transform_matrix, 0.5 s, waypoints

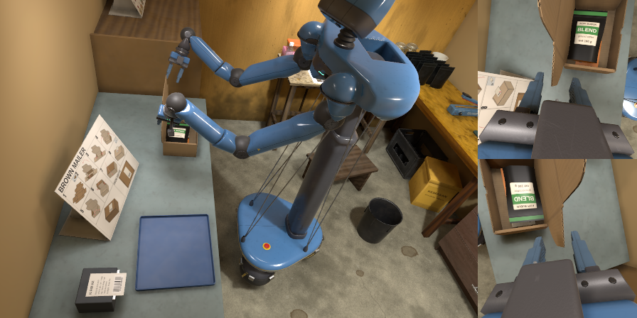R 685 -325 1052, 28 49 -83, 95 1 32, 45. L 685 34 1052, 21 -50 -84, -97 0 -24, 45. Base. Camera 582 1184 1983, -15 -71 -69, -99 6 16
right matrix: -0.165 0.946 0.280 0.685 0.871 0.007 0.491 -0.325 0.462 0.325 -0.825 1.052; gripper: 0.045
left matrix: -0.122 -0.970 0.211 0.685 -0.866 0.000 -0.500 0.034 0.485 -0.244 -0.840 1.052; gripper: 0.045
base: 0.000 0.000 0.000

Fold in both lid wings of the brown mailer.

right matrix: -0.159 0.951 0.265 0.687 0.873 0.010 0.488 -0.324 0.461 0.309 -0.832 1.050
left matrix: -0.102 -0.976 0.191 0.688 -0.865 -0.008 -0.502 0.034 0.491 -0.217 -0.844 1.049
